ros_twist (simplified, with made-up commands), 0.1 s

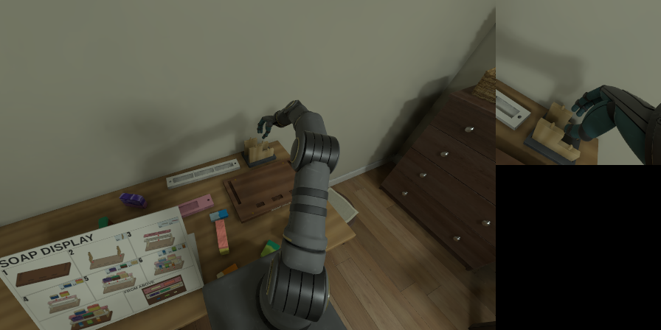R 624 -220 162, 8 29 -95, 100 -7 6, 24, tips 13 21 104, 20 58 105, 5 58 105. Base. Camera 12 125 735, 61 -28 -74, -41 -91 0

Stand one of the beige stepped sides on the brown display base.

twist: {linear: {x: 0.004, y: 0.007, z: -0.079}, angular: {x: -0.02, y: -0.01, z: 0.04}}
gripper: {position: 0.025}
thumb: {thumb_x: 0.000, thumb_y: 0.000, thumb_z: 0.000}
index: {index_x: 0.000, index_y: 0.000, index_z: 0.000}
middle: {middle_x: 0.000, middle_y: 0.000, middle_z: 0.000}
cmd_vel: {linear: {x: 0.000, y: 0.000}, angular: {z: 0.00}}
